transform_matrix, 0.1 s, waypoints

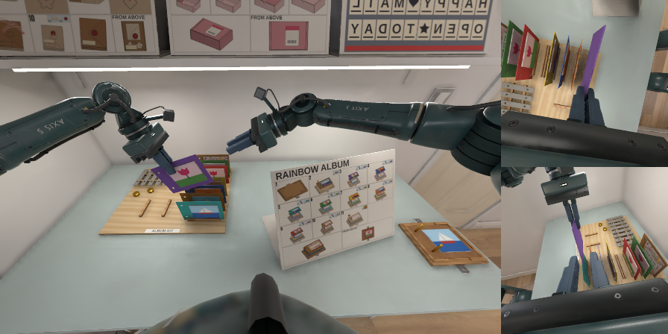R 505 84 305, -8 87 -48, 100 9 0, 20. L 469 258 246, 1 -34 -94, -100 -7 1, 4. Base. Head 4 39. Camera 115 6 554, 78 5 -63, 7 -100 0
right matrix: -0.039 0.996 -0.081 0.505 0.481 0.089 0.872 0.084 0.876 -0.005 -0.483 0.305; gripper: 0.020
left matrix: 0.075 -0.997 0.013 0.469 -0.936 -0.075 -0.344 0.258 0.344 0.013 -0.939 0.246; gripper: 0.004
base: 0.000 0.000 0.000
head: 0.068 0.681

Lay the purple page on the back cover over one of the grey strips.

right matrix: -0.041 0.996 -0.080 0.505 0.470 0.090 0.878 0.084 0.882 -0.002 -0.472 0.306
left matrix: 0.077 -0.997 0.007 0.479 -0.920 -0.074 -0.384 0.209 0.384 0.024 -0.923 0.258; gripper: 0.000
head: 0.068 0.678
